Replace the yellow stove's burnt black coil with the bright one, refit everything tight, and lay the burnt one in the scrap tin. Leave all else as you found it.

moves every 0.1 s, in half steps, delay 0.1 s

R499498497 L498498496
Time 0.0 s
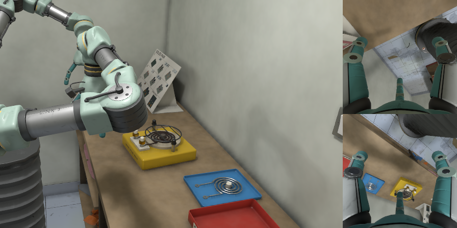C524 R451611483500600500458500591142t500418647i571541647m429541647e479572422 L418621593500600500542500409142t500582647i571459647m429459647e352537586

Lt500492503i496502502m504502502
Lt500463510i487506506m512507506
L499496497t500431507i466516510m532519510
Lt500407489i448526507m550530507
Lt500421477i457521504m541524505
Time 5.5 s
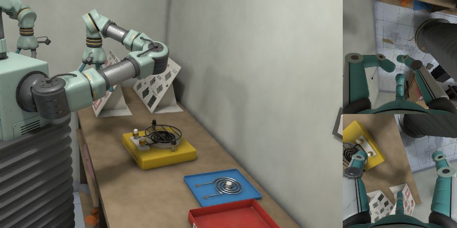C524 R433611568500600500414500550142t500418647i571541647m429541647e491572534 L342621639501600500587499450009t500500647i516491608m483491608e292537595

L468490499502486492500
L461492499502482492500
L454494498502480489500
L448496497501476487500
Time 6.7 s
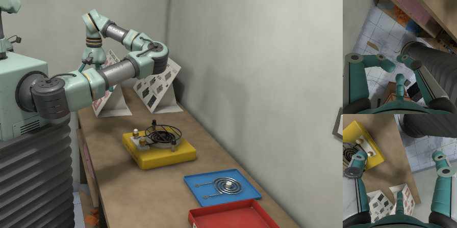C524 R433611568500600500414500550142t500418647i571541647m429541647e491572534 L322628636535594505593465491009t500500647i516491608m483491608e256563580

L541542478489486468500e467610504
L561542476489492468500e480618514
L580536476487496467500e494620525
L597530472489502468500
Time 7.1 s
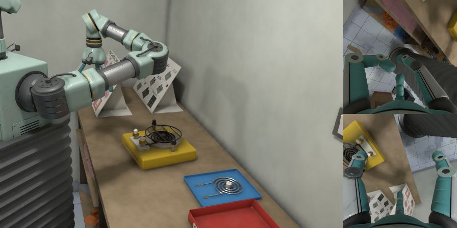C524 R433611568500600500414500550142t500418647i571541647m429541647e491572534 L333635632554584501584446500009t500500647i516491608m483491608e252583581

L612522470488504469500e526614546
L625514464489508472500e541610553
L635504458488512477500e556598562
L640498451491514480500e571580569
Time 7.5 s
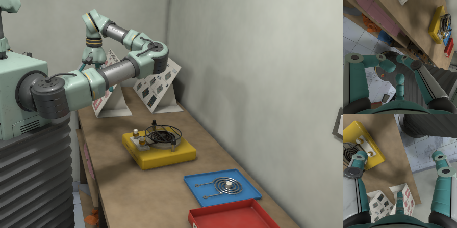C524 R433611568500600500414500550142t500418647i571541647m429541647e491572534 L355639626568573492573432501009t500500647i516491608m483491608e258602590

L641490445492516483500e579560571
L638482439494518487500e587548572
L632476433497520489500e593534570
L622470429501520491500e598520566
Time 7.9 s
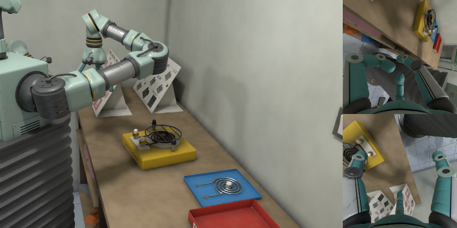C524 R433611568500600500414500550142t500418647i571541647m429541647e491572534 L381636615572566481567426497009t500500647i516491608m483491608e274612603

L612470428504520493500e595508560
L598468426505520496500e591494555
L586470428507518497500e586490547
L574472432508516498500e583484541
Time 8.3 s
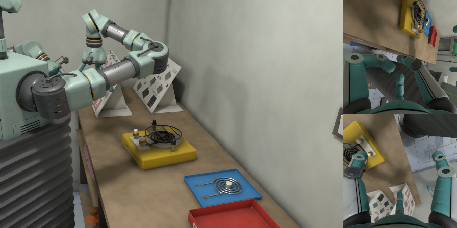C524 R433611568500600500414500550142t500418647i571541647m429541647e491572534 L398632604572565474564424488009t500500647i516491608m483491608e286612611

L562474437508516498500e575480534
L550478444507514500500e562476528
L539482451506512501500e556478523
L531486460506508501500e548480517
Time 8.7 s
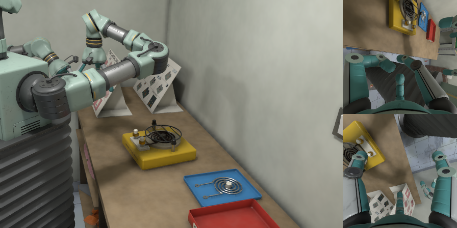C524 R433611568500600500414500550142t500418647i571541647m429541647e491572534 L409628593569566471562425478009t500500647i516491608m483491608e300608618

L523490470504506500500e535486512
L513492478504504500500
hold
L501496494
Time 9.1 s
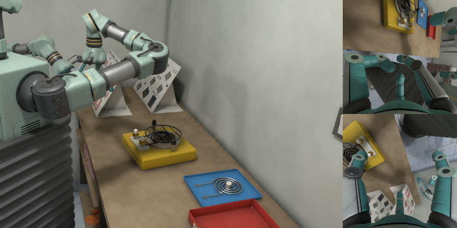C524 R433611568500600500414500550142t500418647i571541647m429541647e491572534 L413626588568567470561426473009t500500647i516491608m483491608e307605620

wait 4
L500496496
hold
hold
hold
R525512494t500504500i497498500m503498500 L526506492500504500500
R553526490t500512500i490494500m510494500 L553516486500506500500
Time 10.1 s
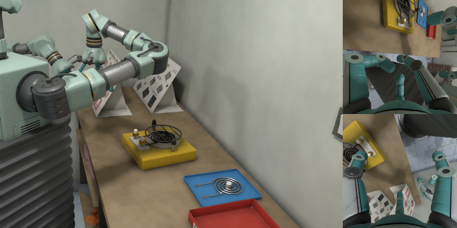C524 R433611568500600500414500550142t500418647i571541647m429541647e491572534 L413626587568567470561426473009t500500647i516491608m483491608e307605620

R587542487500502500500i490494500m510494500 L588528479500512500500
R605550484t500510500i491495500m509495500 L606536476500514500500
R614554482500504500500t500507499i491495499m509495499 L616540475500518500500
R615556481500504500500t500506500i491495500m509495500 L616540475500520500500
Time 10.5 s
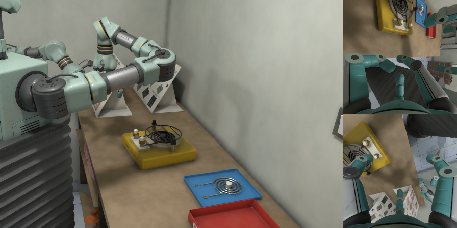C524 R449620566500600499414500551121t500431647i559534647m441534647e502578520 L429632584565567464559426469009t500500647i516491608m483491608e328609622

R614554482501504498500t500505500i491495500m509495500 L614540473501522498500
R611556483501504498500t500506500i490494500m510494500 L613540472501522498500
R610554485501504498500t500507500i490494500m510494500 L613540475501520498500
R611556483500504500500t500508500i490494500m510494500 L612540477500520500500
